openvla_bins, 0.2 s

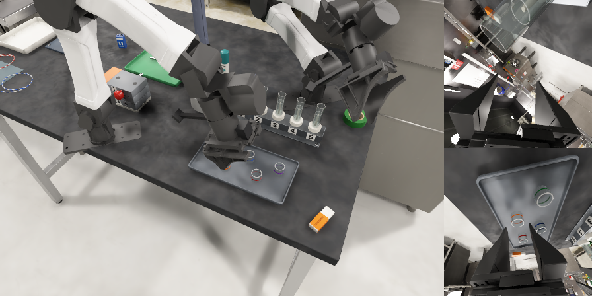R 7 24 716, 34 68 65, 41 -73 55, 42. L 314 -68 694, 20 95 -24, 75 1 66, 75. Camera 603, -1 -65 -76

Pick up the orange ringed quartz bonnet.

127 134 134 129 128 129 143 128 128 128 128 128 128 255
